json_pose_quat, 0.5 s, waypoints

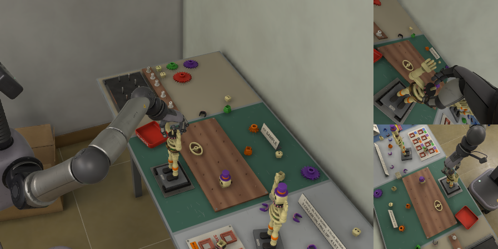R 532 -178 205, 0 0 -100, 98 -19 -1, 39, tips 13 14 104, 20 65 106, 6 65 105, -9 34 56. Base. Camera -83 -1155 1245, 43 62 -66, 83 -56 1
{"arm": {"position": [0.532, -0.178, 0.205], "rotation": [0.002, -0.770, -0.638, 0.001], "gripper": 0.039, "thumb": [0.013, 0.014, 0.104], "index": [0.020, 0.065, 0.106], "middle": [0.006, 0.065, 0.105], "ring": [-0.009, 0.034, 0.056]}, "base": [0.000, 0.000, 0.000]}

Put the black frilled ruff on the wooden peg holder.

{"arm": {"position": [0.532, -0.178, 0.202], "gripper": 0.024, "thumb": [0.013, 0.023, 0.104], "index": [0.020, 0.059, 0.106], "middle": [0.006, 0.056, 0.105]}}
